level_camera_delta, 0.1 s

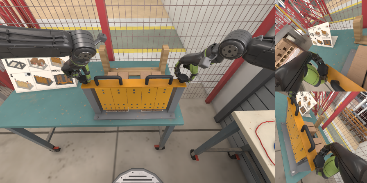R 207 378 403, 2 100 1, -62 1 79, 39, tips 14 20 124, 24 74 125, 7 73 125, -10 40 64, -21 39 58. L -242 378 395, 0 100 1, 88 0 -48, 39, tips 16 -20 124, 24 -74 125, 6 -74 125, -10 -40 64, -21 -39 58. Base. Head 0 50. Camera 684, 0 77 64, 100 0 0

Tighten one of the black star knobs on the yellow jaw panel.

R498499500500539501485t503520496i499490498m499490498r500500497l501500498 L500499500501539501485t500487498i499508499m500508498r500500497l501500498 B500500500
